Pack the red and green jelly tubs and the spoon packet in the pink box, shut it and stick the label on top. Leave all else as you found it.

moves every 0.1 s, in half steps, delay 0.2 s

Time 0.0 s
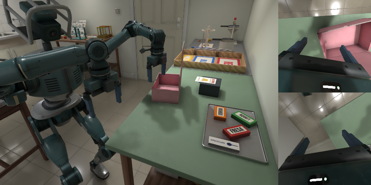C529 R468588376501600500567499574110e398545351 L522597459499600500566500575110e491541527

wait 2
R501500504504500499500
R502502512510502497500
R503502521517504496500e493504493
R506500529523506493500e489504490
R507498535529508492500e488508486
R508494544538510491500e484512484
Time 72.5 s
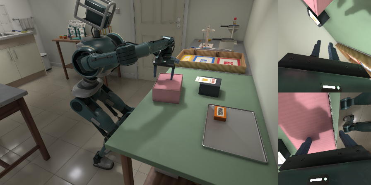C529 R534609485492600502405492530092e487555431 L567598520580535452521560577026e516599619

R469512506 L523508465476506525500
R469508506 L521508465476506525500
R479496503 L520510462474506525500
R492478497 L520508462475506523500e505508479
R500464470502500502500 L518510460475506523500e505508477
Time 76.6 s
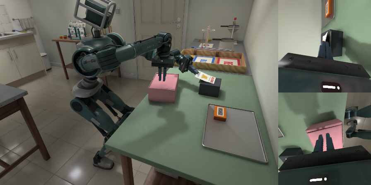C529 R529600456499600500405499530003e469554414 L585602485547534419482594529000e522602593

L460468500494534501500
L458476500494536501500
L458480500494536501500
L456480500494538501500
L456482500494538499500
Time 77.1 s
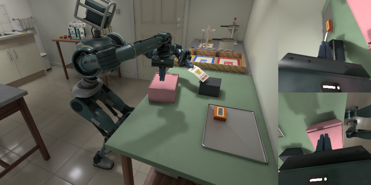C529 R529599456499600500405499530003e469554414 L574594485520530407490595529000e522601596

L456484500494536499500
L455488502494536501500
L455492504496538501500
L457494504496538501500
L457494504494536501500
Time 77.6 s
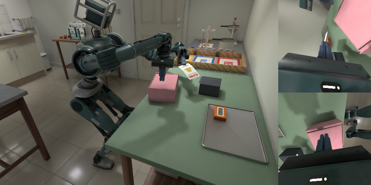C529 R529599456499600500405499530003e469554414 L562590486486525404500597525000e522603591

L455498504494536501500
L455502506494536501500
L457504506494536499500
L456504508496536499500
L456504510496536501500
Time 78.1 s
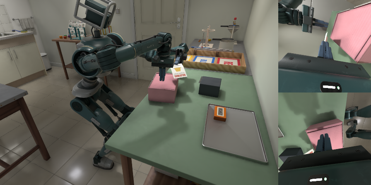C529 R529599456499600500405499530003e469554414 L550590487453519414507598518000e522603583

L458504508494536501500
L465504507496532501500e502482472
L471504506498526500500
L483502506498514500500
hold
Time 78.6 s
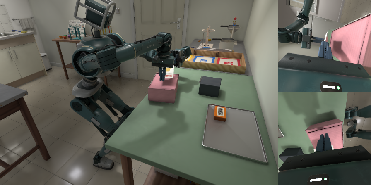C529 R529599456499600500405499530003e469554414 L539591490429516431511599511000e522599575

hold
hold
hold
L502514500
R502500502 L502528502
R506502515 L501536504
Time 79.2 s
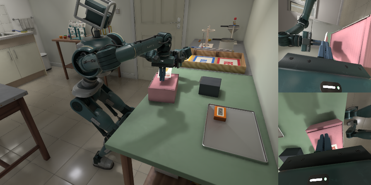C529 R529599456499600500405499530003e469554414 L539592490428515432511599510000e522600575

R510504530 L501540506500502500500
R515506551 L501542506
R521510564500500498500 L501542504
R521526562 L501538504502500498500
R516540547e531506527 L499530504
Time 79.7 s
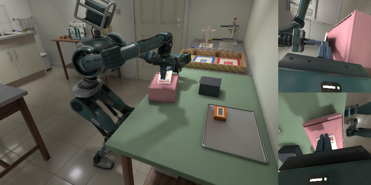C529 R532601466499600500405499530003e475553419 L539603491427515433511599510000e521604575

R508540525 L500518502
R503532508
R500522500
R500516498
R500510498
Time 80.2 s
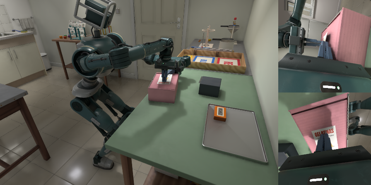C529 R535610473499600500405499530003e480556423 L539607492427516433512599511000e520605575

R500512498498500500500
hold
hold
L500498502498500500510
R498510500 L502496502
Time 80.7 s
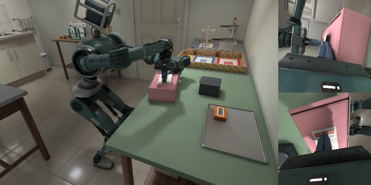C529 R535610473500600500405500530003e480556423 L539607492428516433511599511000e520605575

R498508500 L501496504498502500500
L503496507
L507496519
R498506500 L512498532
R500496502 L514494540
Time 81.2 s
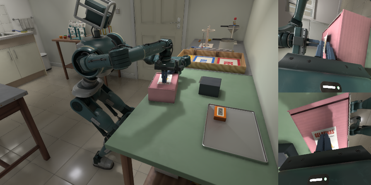C529 R535610473501600500405501530003e480556423 L540606494427515433511599510010e520605576

R503486508 L516484547
R511488534 L515476549
R516498555 L515472549
R512512542 L514474542
R506518517e508502511 L510478532
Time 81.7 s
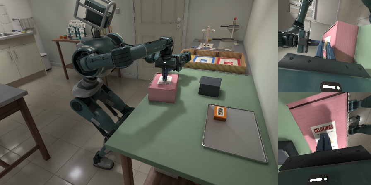C529 R537609480500600500405500530003e484555428 L544601507427515433511599510010e521604584

R500514502502500500500e502500502 L504486517e504490515
R500506500
R500496502
R503488508
R511488534
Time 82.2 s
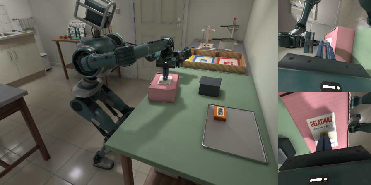C529 R538610482499600500405499530003e485555429 L545598511427515433511599510010e522603587

R516498555
R512512542
R506518517
R500514502
R500506500
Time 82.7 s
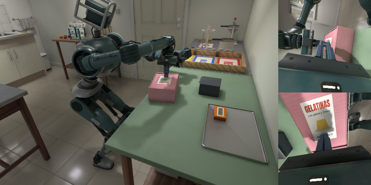C529 R540610491499600500405499530003e490556436 L545598511427515433511599510010e522603587

R500496500
R500484500
R500482500
hold
hold
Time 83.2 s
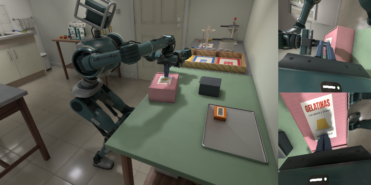C529 R540608491499600500405499530003e490555436 L545598511427515433511599510010e522603587

hold
R493490491500500500540e491488493 L502496502500500500540
R484476482500500500540 L503490505500500500540
R474460470500500500540 L505484509500500500540
R465450461498500500540 L504480513500500500540
R460442456498500500540 L504474515
